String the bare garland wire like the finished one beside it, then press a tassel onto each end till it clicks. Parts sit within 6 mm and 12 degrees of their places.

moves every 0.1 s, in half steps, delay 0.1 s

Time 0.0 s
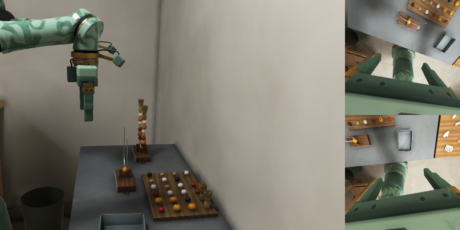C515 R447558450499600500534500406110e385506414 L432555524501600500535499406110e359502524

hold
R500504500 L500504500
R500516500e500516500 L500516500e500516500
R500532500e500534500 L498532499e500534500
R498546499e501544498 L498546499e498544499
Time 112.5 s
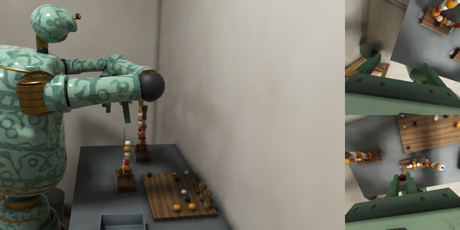C515 R461590548515599504523500403019e487541483 L427597624501600499534499406110e363553657

R493514502
hold
R498500499
hold
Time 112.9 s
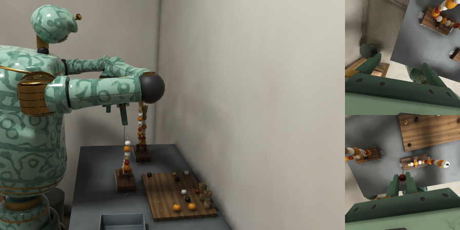C515 R460592549514599504523500403019e487542483 L427597624501600499534499406110e363553657

hold
R500504500
R500508500
R500512500
R500512500
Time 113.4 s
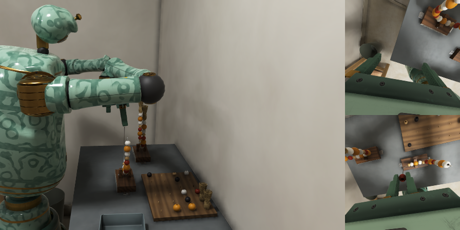C515 R460594549514599504523500403019e487544483 L427597624501600499534499406110e363553657

R498510499
R498508499
hold
hold
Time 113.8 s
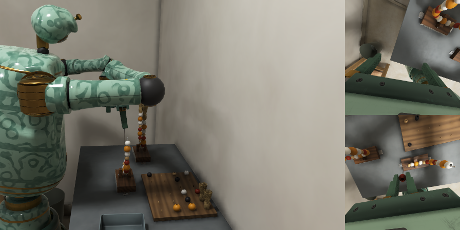C515 R460596549514599504523500403019e487545483 L427597624501600499534499406110e363553657

R500500500
hold
R499502497
R499514497
R500528500
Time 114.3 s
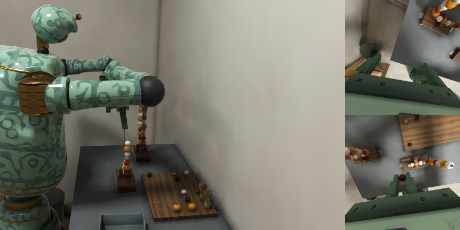C515 R460597548514599504523500403019e487546483 L427597624501600499534499406110e363553657

R500540500
R498546499e500542500
R498542499e497542501
R500534500e497532501
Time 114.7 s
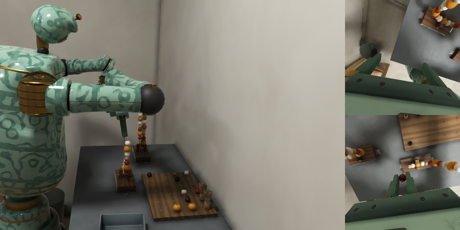C515 R460606549514599504523500403019e487554483 L427597624501600499534499406110e363553657

R500522500e497520501
R498512499500502500513e498512499
R499504497
hold
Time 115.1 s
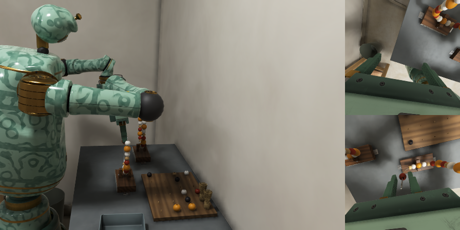C515 R460610548514599504522500403032e487557483 L427597624501600499534499406110e363553657

R500500500
R500496500500500500506
R498480499
R498460499
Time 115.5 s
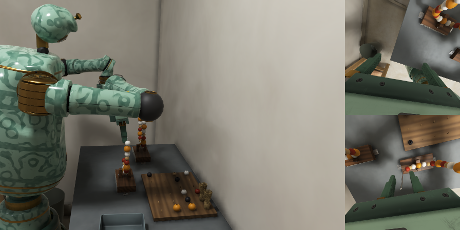C515 R460608548514599504522500403038e487556483 L427597624501600499534499406110e363553657

R500434500
R501418498499500502500e501436498
R507424488499500504500e501446485
R520446471499500504500e505466465
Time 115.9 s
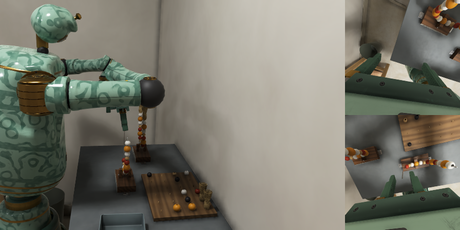C515 R460593548513599503522500403038e487544482 L427597624501600499534499406110e363553657

R541478447499500504500e510494435
R555504427498500506500e511520410
R563524417498500506500e507538398
R564536415498500506500e498546397
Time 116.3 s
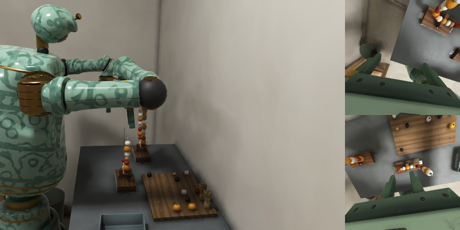C515 R471593534510600503522500403038e489546465 L427597624501600499534499406110e363553657

R564544415498500506500e490552402
R563546417498500506500e482552406
R563550419499500504500
R560552420497500503500
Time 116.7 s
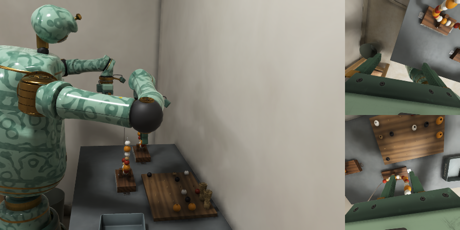C515 R485603516505600502523501403038e486557444 L427597624501600499534499406110e363553657

R559556422497500503500
R559558422498500506500
R559560422
R557562423499500504500
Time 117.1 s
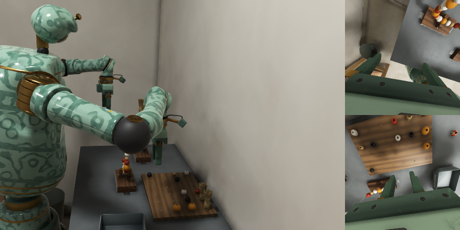C515 R497615500501600501523500403038e478565430 L427597624501600499534499406110e363553657

R555564427e467534462
R554566431499500502500
R549566437
R541560449
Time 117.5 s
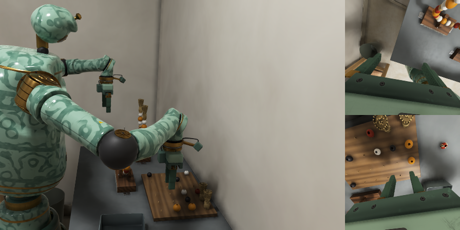C515 R509629485499600500523500403038e472571423 L427597624501600499534499406110e363553657

R527548468
R513534483
R504516495
R500504500
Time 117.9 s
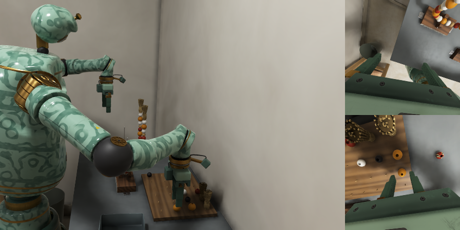C515 R513637480499600500523500403038e471574422 L427597624501600499534499406110e363553657

hold
hold
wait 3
R500512500
R500526500
